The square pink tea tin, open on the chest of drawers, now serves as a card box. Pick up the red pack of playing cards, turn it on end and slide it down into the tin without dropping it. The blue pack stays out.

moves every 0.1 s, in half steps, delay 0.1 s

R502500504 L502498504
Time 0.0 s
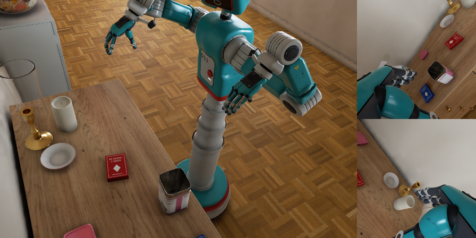C544 R465607432500600500412500453064t510492581i514569582m503570583r492570580l481569568e484595489 L542611381500600500588500547063t510508581i514431582m503430583r492430580l481431568e590616398

R502504504e500512492 L500504503
R502518504e498534487 L500516503e493520496
R500534503e495554485 L500532503e490538493
R500548503e492570482 L500546503e487552493
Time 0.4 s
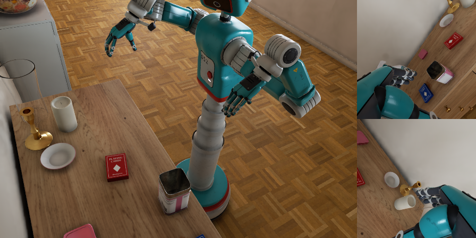C544 R465611432500600500412500453064t510492581i514569582m503570583r492570580l481569568e483602487 L542614381500600500588500547063t510508581i514431582m503430583r492430580l481431568e589620398

R500556503e491576483 L500554503e490560493
R502558504e491576486 L502558504e491564495
R503552506e494568486 L502550504e491556495
R503548506e497564486 L502546504e489552495
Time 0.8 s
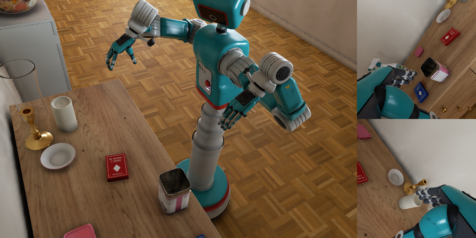C544 R465623432500600500412500453064t510492581i514569582m503570583r492570580l481569568e481617485 L542626381500600500588500547063t510508581i514431582m503430583r492430580l481431568e588633397

R502546504e498564484 L502546504e487552493
R502538504e501558482 L502540504e487548493
R503524506e504544481 L502524504e487534493
R504508504e505524486 Le491514492
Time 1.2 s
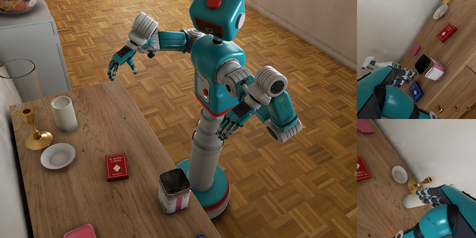C544 R465631432500600500412500453064t510492581i514569582m503570583r492570580l481569568e481629482 L542634381500600500588500547063t510508581i514431582m503430583r492430580l481431568e585643395

hold
hold
hold
hold
hold
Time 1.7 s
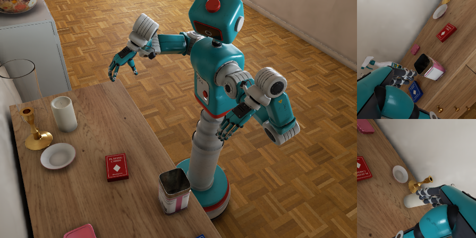C544 R465631432500600500412500453064t510492581i514569582m503570583r492570580l481569568e481630481 L542634381500600500588500547063t510508581i514431582m503430583r492430580l481431568e585643395

Lt500503499i500496498m500498499
Lt500509495i500489494m500492496r500495498l500498499
Lt500514492i500485491m500488493r500490495l500495497
Lt500513490i500486490m500487491r500485490l499490492
Li500490492m500491493r500489492l498488488
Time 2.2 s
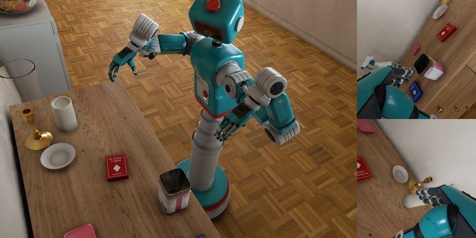C544 R465631432500600500412500453064t510492581i514569582m503570583r492570580l481569568e481630481 L542634381500600500588500547063t510519576i514420577m503421578r492423577l481428565e585643395

Li500493494m500493495
Lt500502498i500494494r500496496
Li500496495
hold
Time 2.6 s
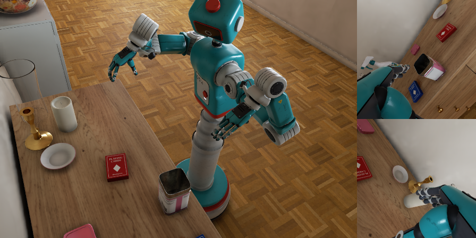C544 R465631432500600500412500453064t510492581i514569582m503570583r492570580l481569568e481630481 L542634381500600500588500547063t510524570i514413572m503412571r492413569l480419557e585643395

Ll500498497
hold
L495510509500502506500t500496504i500507504m500506504r500505504l501503504
L479532519499504513500i500507504
L461556530501504520500i500505502m500506504r500505504
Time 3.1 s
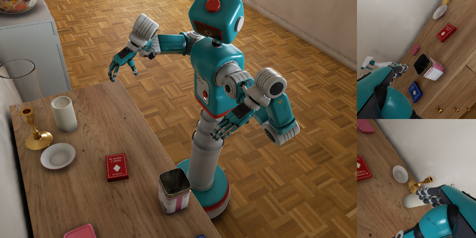C544 R465631432500600500412500453064t510492581i514569582m503570583r492570580l481569568e481630481 L541636382497600500588502547063t510523572i513417575m503415573r492414570l481420558e585647395

L449574537502506527500t500498502i501500499r500503503
L436584542502510532500t500498501i501499498
L426586541505510532500t500498501i500498498r500501501
L413576534508510527500i500498498
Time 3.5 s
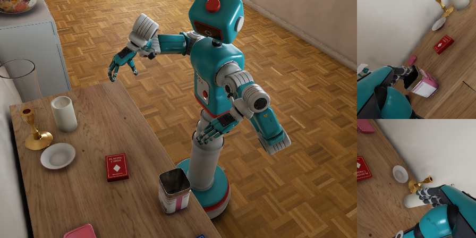C544 R465631432500600501412500453064t510492581i514569582m503570583r492570580l481569568e481630481 L529652389478598502589519542063t510520574i514421578m503419576r492418574l481422560e584665400

L397562522510512518500i500498497
L397544510510512510500e486462474
L417524501510510501500i500499498e483430462
L438512494508506497500e475434465
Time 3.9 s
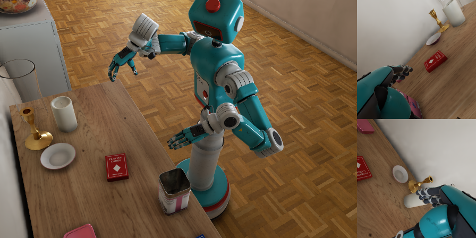C544 R465631432500600501412500453064t510492581i514569582m503570583r492570580l481569568e481630481 L508664393468594512590526536063t510519575i514420576m503419576r492418574l481422560e581661397

L446506488507504496500e454466473
L437506485507504496500e420516483
L410508485512508493500e374544494
L385510485515512490500
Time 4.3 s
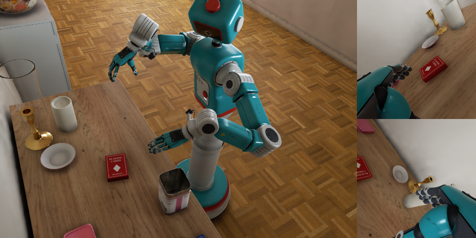C544 R465631432500600500412500453064t510492581i514569582m503570583r492570580l481569568e481630481 L495665390472594519592520534063t510519575i514419575m503419576r492418574l481422560e565661393

L377510488515514490500
L386514490514512491500
L402520490511510491500
L423528491510508493500
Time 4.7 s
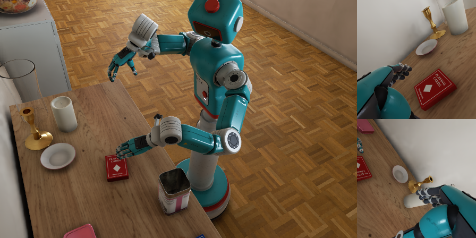C544 R465631432500600500412500453064t510492581i514569582m503570583r492570580l481569568e481630481 L470668387481593532596510527063t510519575i514419575m503419576r492418574l481422560e537659398

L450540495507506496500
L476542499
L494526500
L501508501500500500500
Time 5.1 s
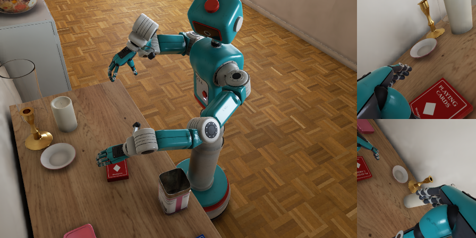C544 R465631432500600501412500453064t510492581i514569582m503570583r492570580l481569568e481630481 L460676386486592536597506523063t510519575i514419575m503419576r492418574l481422560e529656402

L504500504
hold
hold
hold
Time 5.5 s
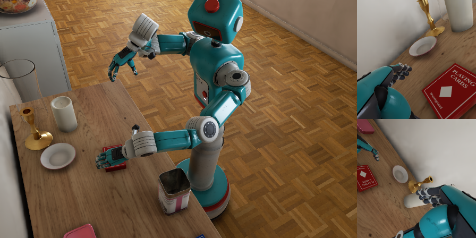C544 R465631432500600501412500453064t510492581i514569582m503570583r492570580l481569568e481630481 L460676386486592537597506523063t510519575i514419575m503419576r492418574l481422560e528656402

hold
L497502530501498501500t500498502i500501501m500501501r500503502l501502502
L486506556504496501500t500489505i500506503m500503501
L483510571507494504500t500498501i500503501m500502501r500502501
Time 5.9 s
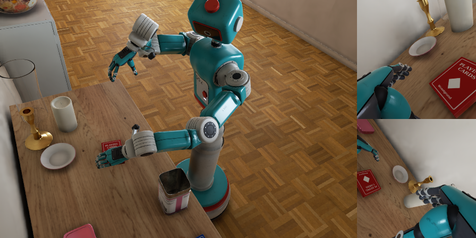C544 R465631432500600501412500453064t510492581i514569582m503570583r492570580l481569568e481630481 L459677389485592537597506524063t510518576i514420576m503420576r492420575l481423561e529658403

L481518570507494504500t500487504i500507503m500504501
L489532550t500504499i500499500m500500501
L495544526501498501500t500490503i500505502m500503501
L502544510t500507497i500497499m500499500
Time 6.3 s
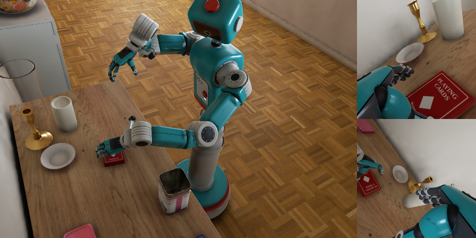C544 R465631432500600500412500453064t510492581i514569582m503570583r492570580l481569568e481630481 L456682401482590540596507528063t510511579i514424578m503422578r492421575l482424562e530665405

L504534504
L503518503
hold
hold
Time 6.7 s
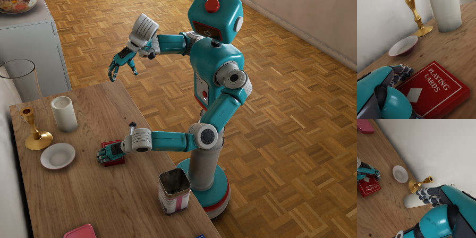C544 R465631432500600501412500453064t510492581i514569582m503570583r492570580l481569568e481630481 L456688401482590540596507528063t510515577i514422577m503422578r492421575l482424562e530667406

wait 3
L504496507
L506496508
hold
hold
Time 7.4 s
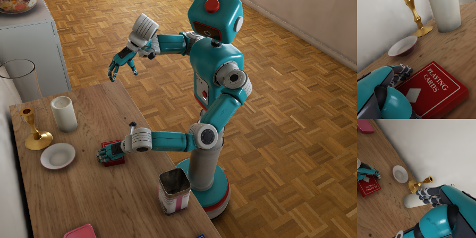C544 R465631432500600501412500453064t510492581i514569582m503570583r492570580l481569568e481630481 L456688401482590540596507528063t510516577i514422577m503422578r492421575l482424562e531667406

Li500502501m500502501r500502501l500502501
Lt500496503i500505503m500504503r500505503l500504503
Lm500504503l500504503
Lt500496502i500505503m500504503r500504503l500504504
Lt500492503i500505503m500505503r500504503l500504503
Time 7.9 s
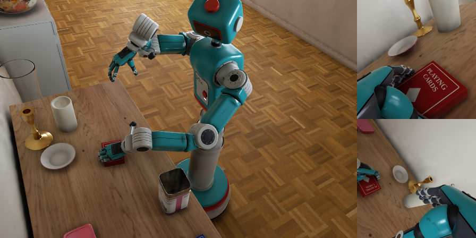C544 R465631432500600501412500453064t510492581i514569582m503570583r492570580l481569568e481630481 L456688401482590540596507528063t510513579i514427580m503426580r492426578l482427565e531667406

Lt500492503i500505503m500506502r500505502l499500500
Lt500494502i500505502m500506501r500507501l499499499
Lt500501500i500501500m500505500r500506500
Lt500501500m500505500r500505500
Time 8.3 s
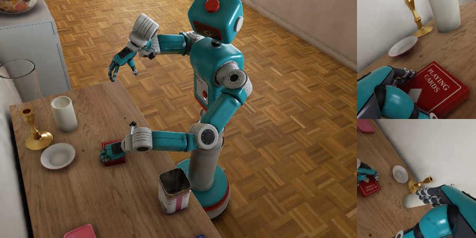C544 R465631432500600501412500453064t510492581i514569582m503570583r492570580l481569568e481630481 L456688401482590540596507528063t510509581i514430582m503432583r492433580l482428565e530667406

Lt500496501i500502501m500500501r500501500l500503502
Lt500487503i500505501m500501500r500501500
hold
Li500504501m500503500l499501501
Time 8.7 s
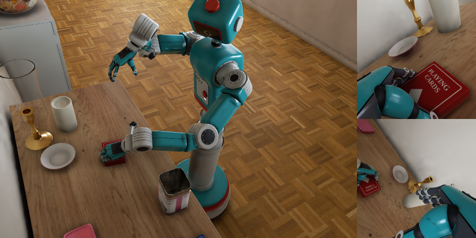C544 R465631432500600500412500453064t510492581i514569582m503570583r492570580l481569568e481630481 L456688401482590540596507528063t511509580i514431582m503432583r492433580l482430566e530667406

Lt499485504i500505502m500505500
Lt498486504m500506500
Lr500503501l499501501
L502494504
L502472504
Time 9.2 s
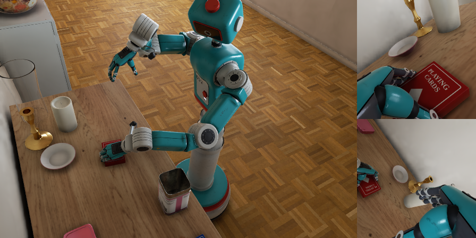C544 R465631432500600501412500453064t510492581i514569582m503570583r492570580l481569568e481630481 L456688401482590540596507528063t511508581i514431582m502433582r492433580l482429566e530667406

L504450501496500499500t498485503i500508502m501506501
L512442493483502498500t499485502m501507500l500502501
L519448485467506497500t501489501i500506501m500503500
L523466478453508494500t501491500i500506500m500502500r500501500
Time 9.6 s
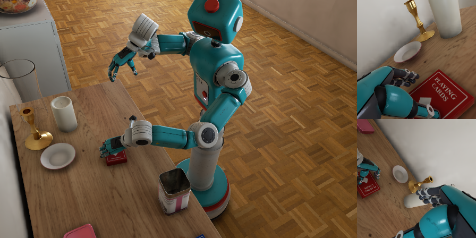C544 R465631432500600500412500453064t510492581i514569582m503570583r492570580l481569568e481630481 L457679400484593533596508526044t509493584i514439584m503439583r492435581l481431568e531663403

L527482474446508493500t501508498i500499498m499505500r500504500l500502501
L527490474445508492500t500510498i500497498l500501501
L518494484463506496500t500508498i500498499m500505500r500504500
Lt500500499i500504500m500505500r500504500
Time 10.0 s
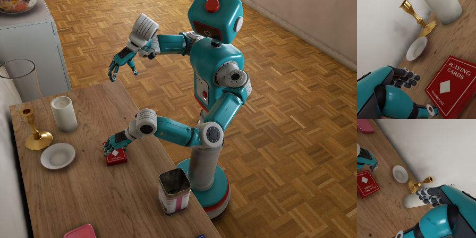C544 R465631432500600501412500453064t510492581i514569582m503570583r492570580l481569568e481630481 L462675393489599498598511517046t510497583i514440583m502444583r492439581l481433568e534661400

L503500503t500497500i500505500m500505500r500504500l500503502
Lt500495500i500505500m500505500r500504500l500504502
Lt500495500i500505500m500505500r500504500
Lt500496500i500505500m500505500r500505500l500504502
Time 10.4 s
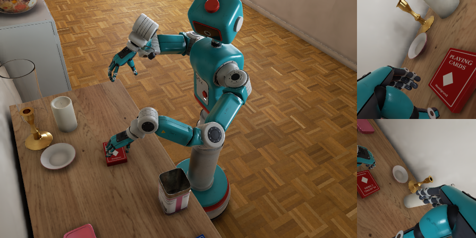C544 R465631432500600501412500453064t510492581i514569582m503570583r492570580l481569568e481630481 L462675393489599496598512516037t510494582i514445583m502450583r492444581l481436570e534661400

Lt500496500i500505500m500505500r500505500l500504502
Lt500496500i500505500m500505500r500505500l500504501
Lt500496500i500505500m500505500r500506500l500505501
Lt500496500i500505500m500505500r500506500l500506500
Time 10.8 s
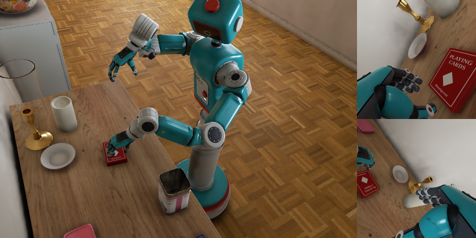C544 R465631432500600501412500453064t510492581i514569582m503570583r492570580l481569568e481630481 L462675393489599496598511516025t510489582i514452583m503456583r492450581l482441572e534661400

Lt500496500i500505500m500506500r500506500l500505500
Lt500495500i500506500m500506500r500506500l500505500
Lt500495500i500506500m500506500r500506500l500505500
Lt500495500i500506500m500506500r500506500l500505500
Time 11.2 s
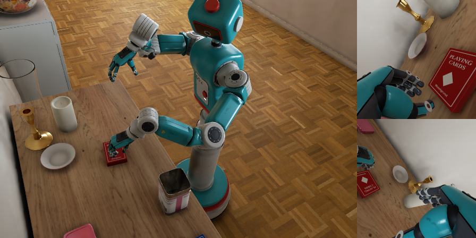C544 R465631432500600501412500453064t510492581i514569582m503570583r492570580l481569568e481630481 L462675393489599496598511516013t510484582i514458583m502463583r492458581l482448572e534661400

Lt500495500i500506500r500506499l500505500
Lt500495500i500506500r500506499l500505500
Lt500499500i500503500m500496500r500501500l500504500
L500500506504498501500t500513500i500487500m500480500r500484500l500491500
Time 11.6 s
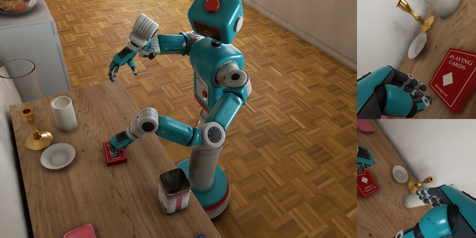C544 R465631432500600501412500453064t510492581i514569582m503570583r492570580l481569568e481630481 L462675393489599496598511516002t510478582i514465583m502468583r492465580l482455572e534661400

L497502509510498501500t500525500i500472500m500471500r499470500l500480498
L495504514517496502500t500531497i500462495m500462496r500463497l499474492
L492506517524494503500t499526494i500470493m500474496r501476496l500480490
L491508519528492505500i500483493m500483494r501487496
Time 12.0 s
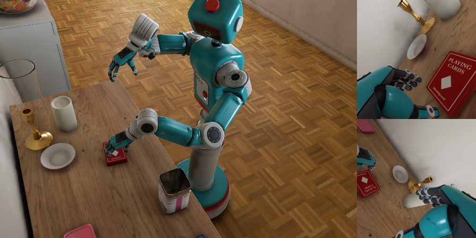C544 R465631432500600501412500453064t510492581i514569582m503570583r492570580l481569568e481630481 L461676394488599505597511519063t510506582i514433582m502432582r491431580l481432568e533662401

L491508522530492506500t500507496r500493496l500494495
L492508520530492506500l500496496
L494508519528494505500i500499500l500497498
L492508517524494503500
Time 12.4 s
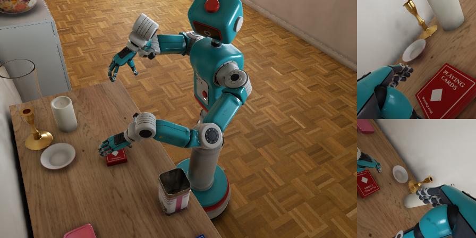C544 R465631432500600501412500453064t510492581i514569582m503570583r492570580l481569568e481630481 L459678398484595525596509527063t510516577i514422577m502422577r492422575l482426564e532664403

L493506516520494502500l499498498
L496504513517496502500l500499499
L498502511513498501500
L499502507507498501500
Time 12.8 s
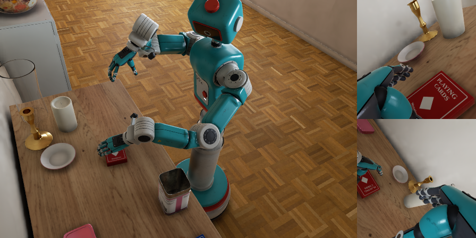C544 R465631432500600501412500453064t510492581i514569582m503570583r492570580l481569568e481630481 L457680401481591538595507531063t510516577i514422577m502421577r492421575l481424562e531665404

hold
hold
L504518504
L504538504
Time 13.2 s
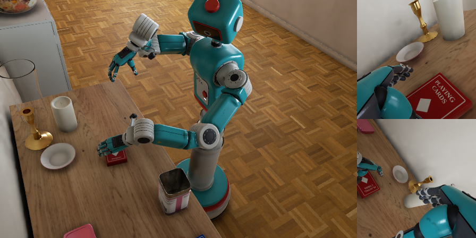C544 R465631432500600501412500453064t510492581i514569582m503570583r492570580l481569568e481630481 L457680401480590540594507532063t510516577i514422577m502421577r492421575l482423562e531666405

L503540503
L502532504
L502518504
hold
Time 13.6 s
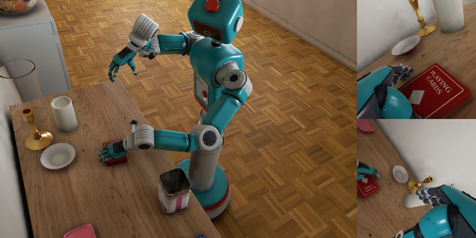C544 R465631432500600501412500453064t510492581i514569582m503570583r492570580l481569568e481630481 L457688401480590540594506532063t510516577i514422577m502421577r492421575l482423562e532669406

hold
hold
Lt500495502i500506503m500504503r500504503l500504504
hold
Lt500496502i500505503m500505503r500505503l500504503
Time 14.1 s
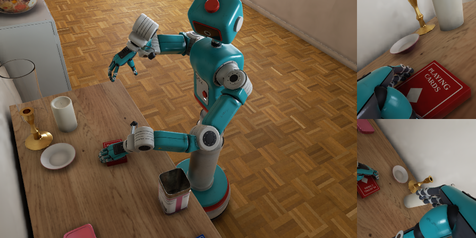C544 R465631432500600501412500453064t510492581i514569582m503570583r492570580l481569568e481630481 L457688401480590539594507532063t510513578i514426579m502424580r492424577l482426564e532669406

Li500503502m500505503r500505503l500507505
Li500504502m500505502r500505502l500502502
Lt500499501i500505502m500505501r500505502
Lt500504499m500505501r500505501
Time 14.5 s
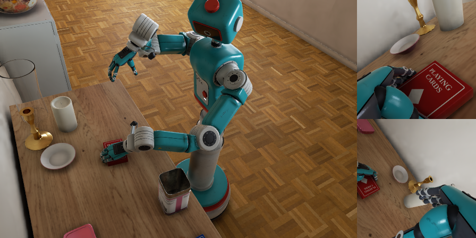C544 R465631432500600501412500453064t510492581i514569582m503570583r492570580l481569568e481630481 L457688401480590539594507532063t510511579i514431582m502430582r492430580l482429566e532669406

Lt500504498m500505500r500506500
Li500506500m500506500
Lm500505500r500505500
Lt500501499i500505500m500506500r500506500
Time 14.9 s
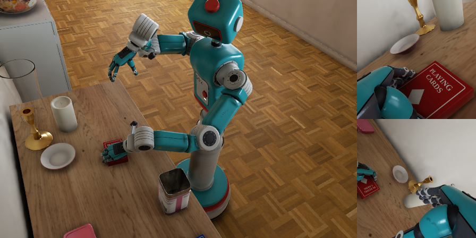C544 R465631432500600501412500453064t510492581i514569582m503570583r492570580l481569568e481630481 L457688401480590539594507532063t510515577i514437583m502437582r492435580l482430567e532669406

Li500500501m500505500
Li500502500m501500500r500508500l500501501
Lt499492503i500506500m500502500r499505501
Lt499483506i500510500m500504500r500501501l500502501
Lt499480506i500511500m500506500r500501500
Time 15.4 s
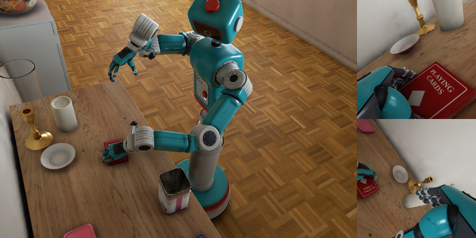C544 R465631432500600501412500453064t510492581i514569582m503570583r492570580l481569568e481630481 L457688401480590539594507532063t511515577i514438583m503438583r492439580l482431567e532669406

Lt499483505i500512501m500507500r500502500
Lt498486503i500513500l499498499
Li500514500m500509499r500504500
Lt497488502i499515500
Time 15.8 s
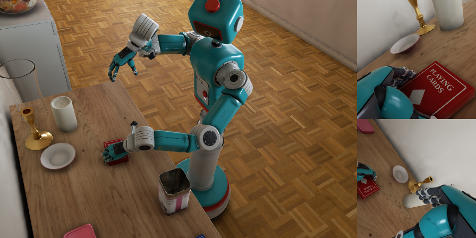C544 R465631432500600501412500453064t510492581i514569582m503570583r492570580l481569568e481630481 L457688401481590540595506532062t511509580i514437583m503438583r492438580l481431567e532669406

hold
L502496504t497490501l500501501
L502476504
L503452503497500500500
L510440495483502498500
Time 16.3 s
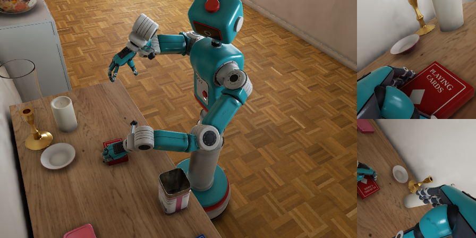C544 R465631432500600501412500453064t510492581i514569582m503570583r492570580l481569568e481630481 L457687401481590540594506532061t511508581i513437583m502438583r492438580l481431567e532668406

L518444487470504494500t496491501i501516500m501510499r500505501l500501501
L522460479456508492500
L523478475449510490500
L526488472444510489500
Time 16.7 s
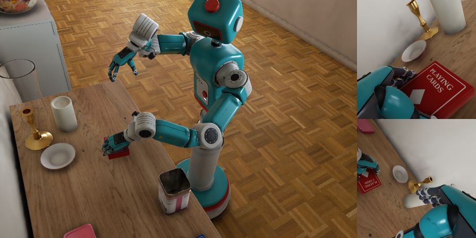C544 R465631432500600500412500453064t510492581i514569582m503570583r492570580l481569568e481630481 L460676397486597517596509526062t511509580i514437583m503438583r492438580l481431568e533662402

L526490472443510488500t496492501r500504500
L526490472443510488500
L527492474444510489500
L527492474444510489500
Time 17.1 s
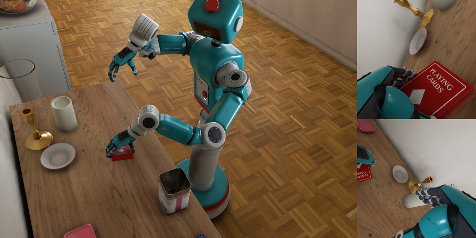C544 R465631432500600501412500453064t510492581i514569582m503570583r492570580l481569568e481630481 L465675390493598483598510517062t510509580i514437583m503438583r492438580l481431568e535660400

L526494472443510488500
L526494472443510488500
L526494472444510489500
L527494474446510490500
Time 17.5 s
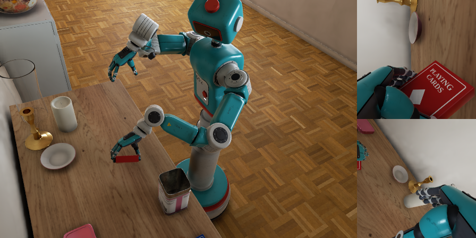C544 R465631432500600501412500453064t510492581i514569582m503570583r492570580l481569568e481630481 L471673382498581441600505505062t510509580i514437583m503438583r492438580l481431568e541660396

L526496475449508490500
L521496478454506490500
L518500481462506491500t497492501i499517500r501504500l500501501
L517514485470506494500
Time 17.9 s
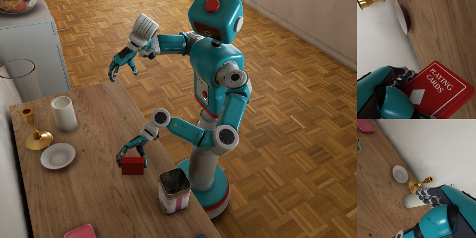C544 R465631432500600501412500453064t510492581i514569582m503570583r492570580l481569568e481630481 L475672376499556417600499498062t510509580i514437583m503438583r492438580l481432568e546660395

L512528490477504495500
L507532496e504508501
L501528501
L500516503500500500500
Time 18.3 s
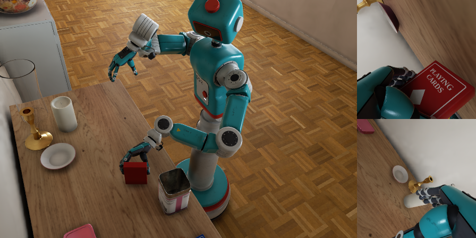C544 R465631432500600501412500453064t510492581i514569582m503570583r492570580l481569568e481630481 L477677373498544410600496496062t511509580i514438583m503438583r493438580l481432568e548662395

hold
L503500503
hold
hold
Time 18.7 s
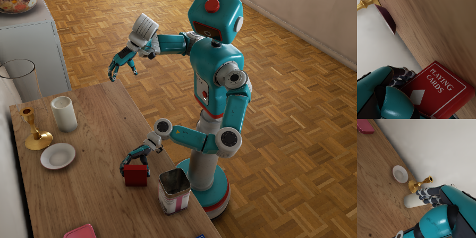C544 R465631432500600500412500453064t510492581i514569582m503570583r492570580l481569568e481630481 L477679373498544410600496496062t511510580i514438583m503438583r493438580l481432568e548662395

Lt498496501i500508501m500505500r500502500
Lt501500500i501500500m501500500r501500500
Lt500502499i500498500m500498500r500498500l500498499
L502494504t499504498i500496500m500496500r500496500l500497498
L502472510t499508496i500490497m500486496r500486496l500492494
L502446518t498513490i500483491m500483493r500484494l500491493
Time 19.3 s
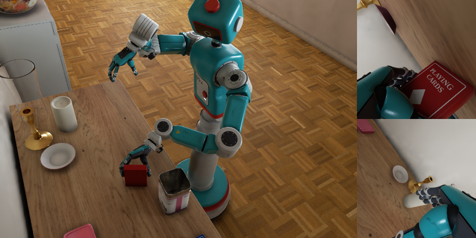C544 R465631432500600501412500453064t510492581i514569582m503570583r492570580l481569568e481630481 L477678374498545410600496496063t510513579i514433583m503434583r493434580l481430567e548662395

L502420527500498503500t500508493i500487492m500486493
L502408530503492506500t500502498r499493496
L501430520512476514500l499498498
L499466504522462523500i500499500
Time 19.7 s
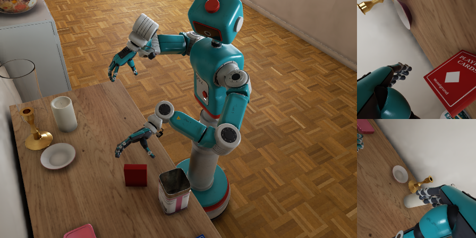C544 R465631432500600500412500453064t510492581i514569582m503570583r492570580l481569568e481630481 L477661378503548412600501503063t510521573i514419574m503418575r492419574l481422560e543657395

L498488496526456527500r500499499
L500494494526454527500
L501494496526454527500
L503494494525454529500
